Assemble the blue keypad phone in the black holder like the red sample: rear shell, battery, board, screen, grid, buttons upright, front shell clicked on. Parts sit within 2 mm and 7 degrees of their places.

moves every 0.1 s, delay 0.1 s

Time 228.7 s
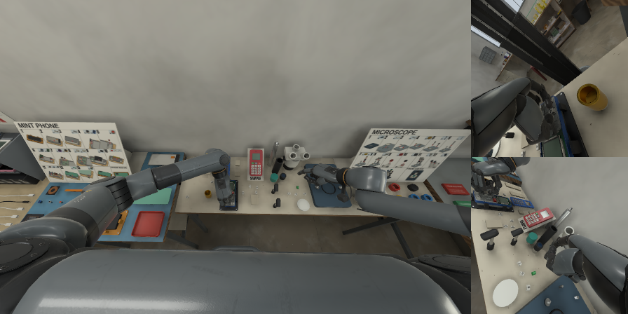C556 R585654324500600500445500584000t536577594i530610621m506540565r487537560e629547245 L489680315521598500484503599003t517468608i525442609m506456567r487458560e418598287

hold
hold
hold
hold
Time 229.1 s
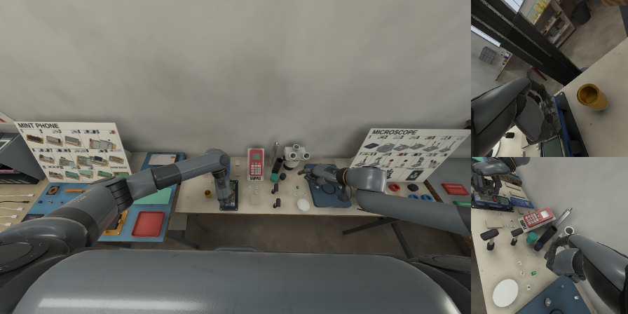C556 R585654324500600500445500584000t536577594i530610621m506540565r487537560e629547245 L489680315521598500484503599003t517468608i525442609m506456567r487458560e418598287

hold
hold
L498496502500497500500t500502500i500496500m500500502r500500501
L495493505500494499500i500495500m500500504r500501504
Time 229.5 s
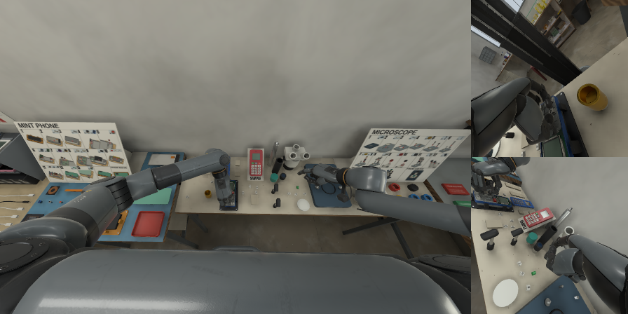C556 R585654324500600500445500584000t536577594i530610621m506540565r487537560e629547245 L489680315521598500484503599003t517468608i525441609m506456567r487458560e418598287

L491495511500490497500i500497500m500500505r500501505
L487498517501485495500m500500505r500501505
L483500520501481495500m500500504
L481500522501480495500
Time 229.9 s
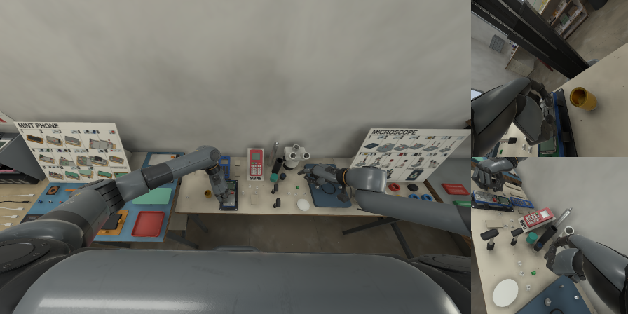C556 R585654324500600500445500584000t536577594i530610621m506540565r487537560e629547245 L484678320525597506466504594006t517470608i525438609m506456573r487460565e413597285

L481500522501479494500r500500501
L482500522502479494500
L482501522503479495500
L483502522503479495500e487499488
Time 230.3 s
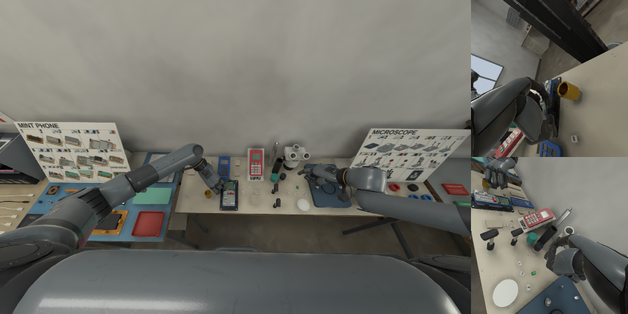C556 R585654324500600500445500584000t536577594i530610621m506540565r487537560e629547245 L476678331530594517438506579007t517470608i525438609m506456575r487460566e407597279

L484505519503482496500e491500489
L488509515503486497500e497503491
L493512508502491498500
L497511504
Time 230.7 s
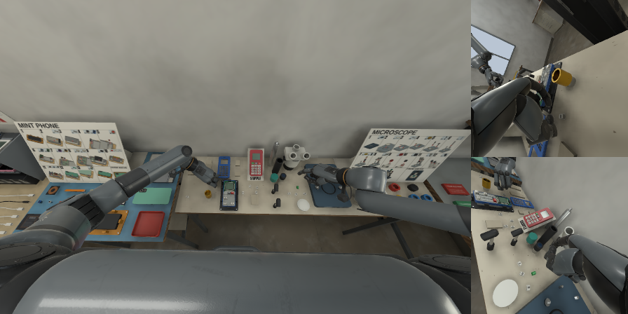C556 R585654324500600500445500584000t536577594i530610621m506540565r487537560e629547245 L471681338529592527422507562007t517470608i525438609m506456575r487460566e403597274

hold
L501502500500500500500
L500500499
hold
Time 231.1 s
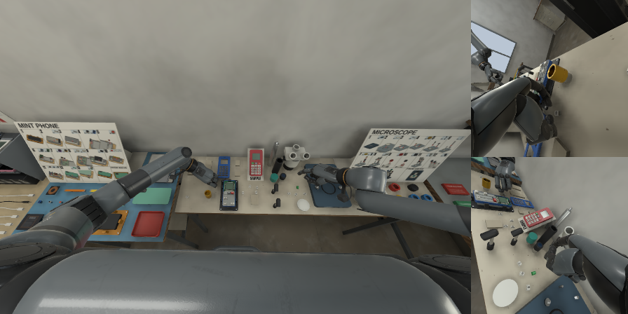C556 R585654324500600500445500584000t536577594i530610621m506540565r487537560e629547245 L470684339529591528420507560007t517470608i525438609m506456575r487460566e404599274

L500500500
L501502501500503500500
L501505501500506500500
L500506500
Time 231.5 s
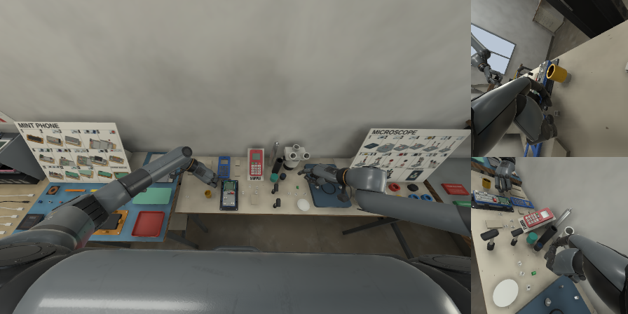C556 R585654324500600500445500584000t536577594i530610621m506540565r487537560e629547245 L470684339530591528421507561007t517470608i525438609m506456575r487460566e405599274

L501505500500502500500
L500505500
L500505500
L500505499
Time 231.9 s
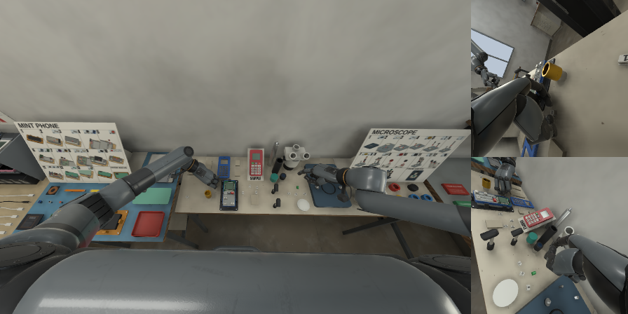C556 R585654324500600500445500584000t536577594i530610621m506540565r487537560e629547245 L470687339531591526424507565007t517470608i525438609m506456575r487460566e407599276

L500506500
L500506500
L500500500
L499499500t501500500
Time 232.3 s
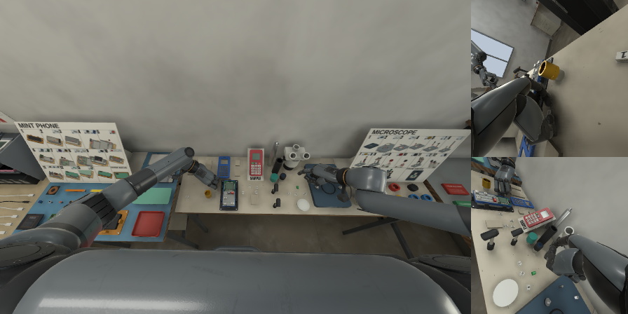C556 R585654324500600500445499584000t536577594i530610621m506540565r487537560e628547246 L470688339531591527424507565006t517470608i525438608m506456575r487460566e409600277

Li500499501
hold
hold
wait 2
L500499500
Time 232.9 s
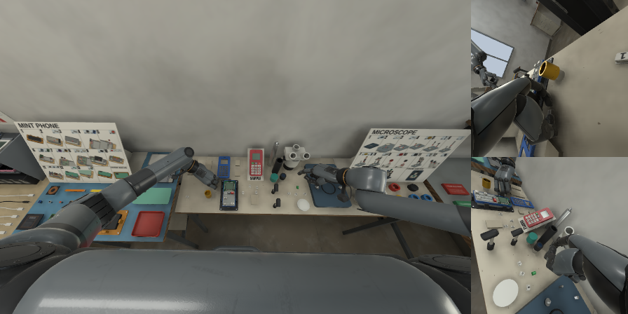C556 R585654324500600500445500584000t536577594i530610621m506540565r487537560e629547245 L470688339531591527424507564006t518470608i525438609m506456575r487460566e408600276

hold
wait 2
L501500500t500495500i500505500
L502500501
Li500505500
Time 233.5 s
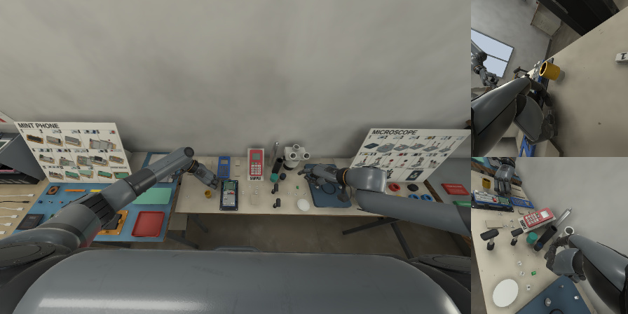C556 R585654324500600500445500584000t536577594i530610621m506540565r487537560e629547245 L470688339531591527424507564006t518469608i525438609m506456575r487460566e408600276

Lt500497500i500505500
Li500505500
Lt500498500i500503500
Lt500500499i500502498
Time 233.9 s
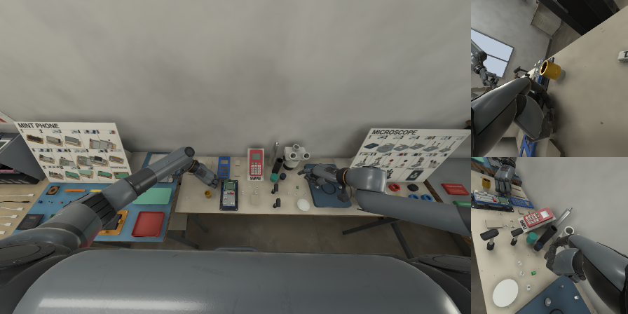C556 R585654324500600500445500584000t536577594i530610621m506540565r487537560e629547245 L471688339531591527424507564000t518465608i525444610m506456575r487460566e409600276

L499499500t500499498m500500497r500500497
L500498500t500497498i499504497
L500496500i500504499m500500497r500500497
L500495500i500503499m500500497r500500497
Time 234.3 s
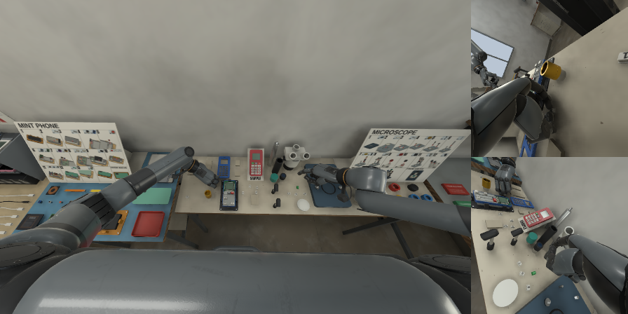C556 R585654324500600500445500584000t536577594i530610621m506540565r487537560e629547245 L471687339531591527424507564000t517465607i525445608m506456572r487460564e408600276

L500492499m500500497
L502488496500502500500i500502499r500499498
L508482489500508500500
L515478481500515500500
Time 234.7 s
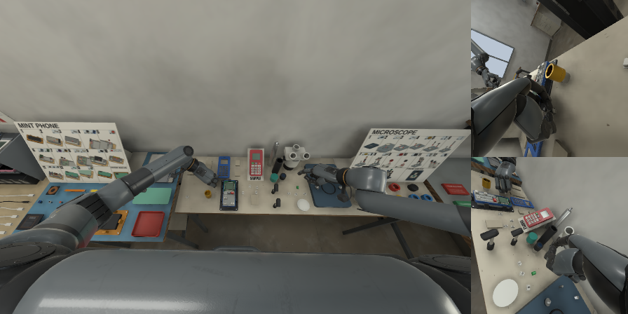C556 R585654324500600500445500584000t536577594i530610621m506540565r487537560e629547245 L471684339531591526425507565000t517465607i525446609m506456569r487459561e406599275

L522481473500521500500
L527487467500525500500
L530492464500527500500
L529495465499527500500
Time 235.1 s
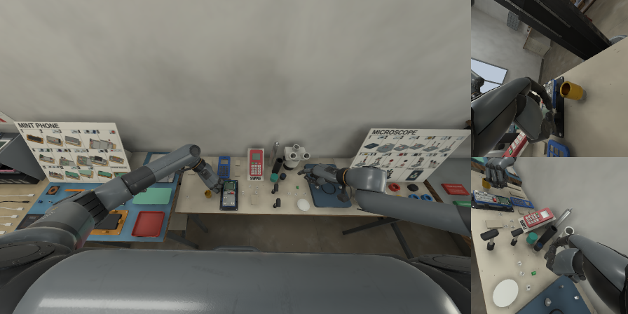C556 R585654324500600500445500584000t536577594i530610621m506540565r487537560e629547245 L480676327537591516447507585000t517465607i525446609m506456569r487459561e406597277

L525499469499524500500i500503499
L521501475500520500500t501496499m500500499r500500499
L513505484500513500500
L506507492499506500500t501497499
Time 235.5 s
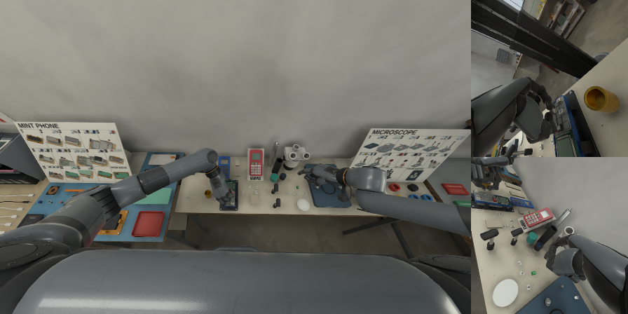C556 R585654324500600500445500584000t536577594i530610621m506540565r487537560e628547245 L490675314541591503477507597000t517465607i525446609m506456569r487459561e412599281

L501505497
Lr500500501
L500500500500500500500
Lm500500501
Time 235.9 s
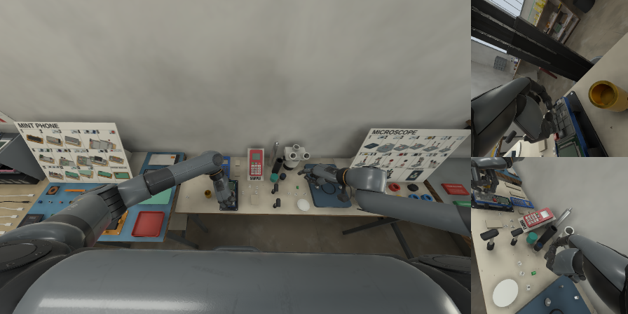C556 R585654324500600500445500584000t536577594i530610621m506540565r487537560e629547245 L493677311541591499486508599000t517465608i525446610m506456568r487459560e414600282

L500501500
L501503500
L502504500501500500500
L501505500
L500506500
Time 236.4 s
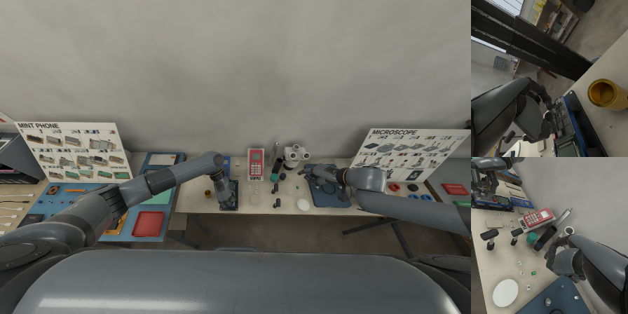C556 R585654324500600500445500584000t536577594i530610621m506540565r487537560e629547245 L494678311541591499486507599000t517465608i525446610m506456569r487459561e415600282

L500505500
L500504500
hold
hold
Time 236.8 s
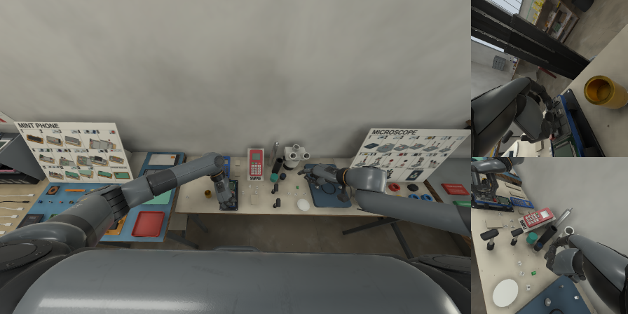C556 R585654324500600500445500584000t536577594i530610621m506540565r487537560e629547245 L494680311541591500486507599000t517465608i525446610m506456569r487459561e416601282

hold
Lt501499499i500501499
Lt500500501i500501500
Lt500501500i500499500
Lt500502500i500498500
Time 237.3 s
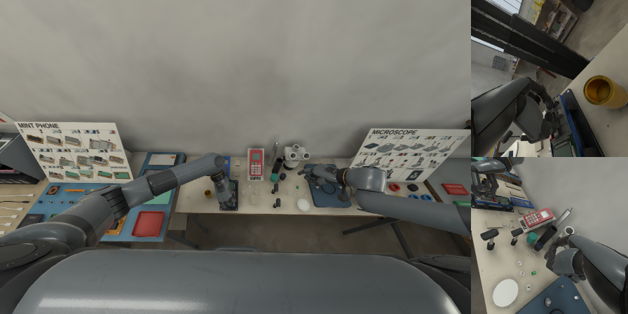C556 R585654324500600500445500584000t536577594i530610621m506540565r487537560e629547245 L494680311541591500486507599000t517465607i525445609m506456569r487459561e416601282

Lt500503500i500497500
Lt500504500i500496500
hold
Lt500501500i500497501
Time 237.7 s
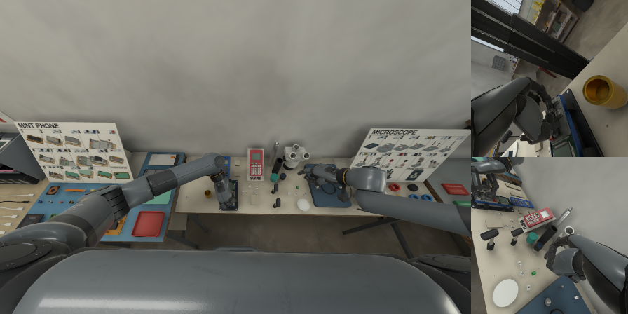C556 R585654324500600500445500584000t536577594i530610621m506540565r487537560e629547245 L494680311541591500486507599001t517467608i525444609m506456569r487459561e416601282

Lt500499500
Lt500498500i500498500m500500502r500500501
Lm500500504r500501503
Li500500499m500500504r500501504
Lm500500504r500501504
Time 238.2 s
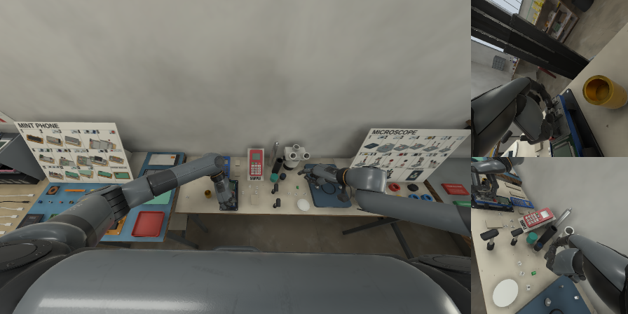C556 R585654324500600500445500584000t536577594i530610621m506540565r487537560e629547245 L494680311541591500486507599003t517468608i525440609m506456571r487459562e416601282

L500497500
L499491500r500500502
L499485500e492493503
L499481500
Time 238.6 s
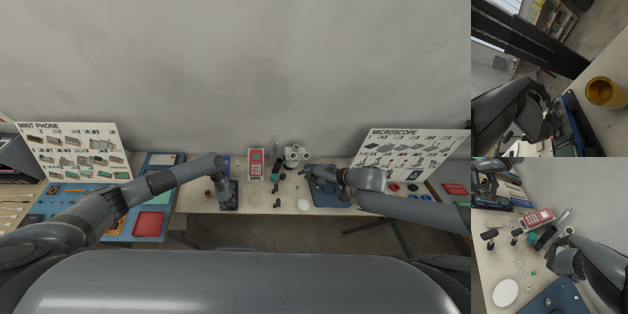C556 R585654324500600500445500584000t536577594i530610621m506540565r487537560e629547245 L494679311541591500486507599003t517467608i525440609m506456574r487460566e415600282

L500481500
L500486500
L500492500
hold
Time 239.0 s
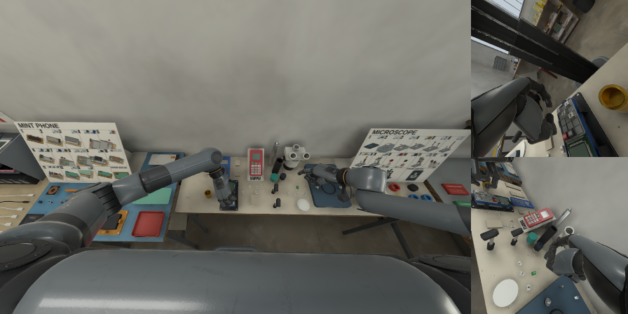C556 R585654324500600500445500584000t536577594i530610621m506540565r487537560e629547245 L493671311541591500486507599003t517467608i525440609m506456575r487460567e412597283

hold
hold
Lt504498501i500496502m500500501
Lt524487502i502478509m500501515r500501507
Lt542471496i505445506m500471545r500491533
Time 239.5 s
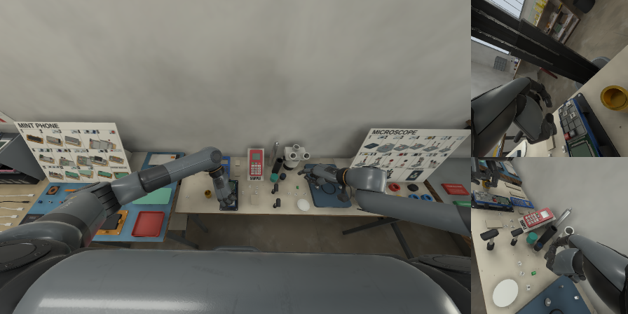C556 R585654324500600500445500584000t536577594i530610621m506540565r487537560e629547245 L493670311541591500486507599003t518467608i525440609m506456575r487460567e412597283

Lt544455482i507429490m500419544r497450552
Lt525447469i506445483m500398515r492407531
Lt500454469i503472484m500420487r491405498
Lt490472480i501490491m500464481
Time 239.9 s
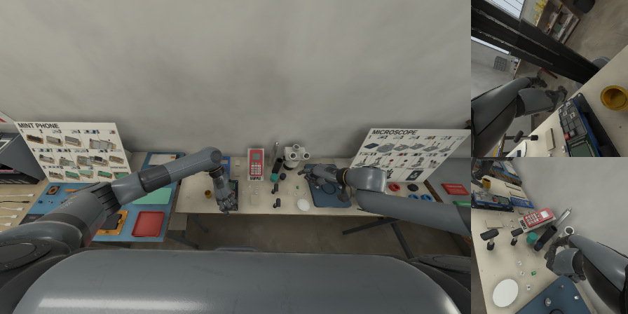C556 R585654324500600500445500584000t536577594i530610621m506540565r487537560e629547245 L493670311541591500486507599030t569426595i532370608m506388626r484418620e412597283

Lt491489493i500497498m500492494r498483489
Lt495502505i499505505m500519511r500504504
Lt493511513i498515513m500575514r505547521
Lt485518516i498520515m500603478r508591500
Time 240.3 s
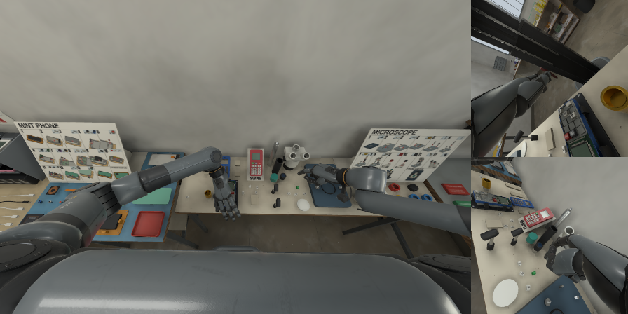C556 R585654324500600500445500584000t536577594i530610621m506540565r487537560e629547245 L493670311541591500486507599024t559400577i533362601m506357610r479361603e412597283

Lt479517513i498522514m500582445r507593455
Lr504559443
Lt491507503i499509505
Lt496505502m500500491
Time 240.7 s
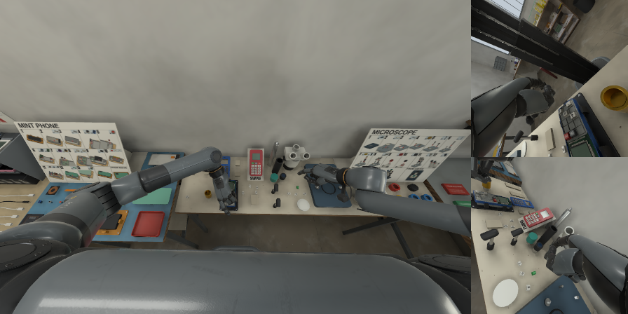C556 R585654324500600500445500584000t536577594i530610621m506540565r487537560e629547245 L493670311541591500486507599000t540418593i530386619m506460573r487463575e412597283

L500500500m500500497r500499494
L500495500t498502501
L500486500t499501500r500499496
L500475500500498501500
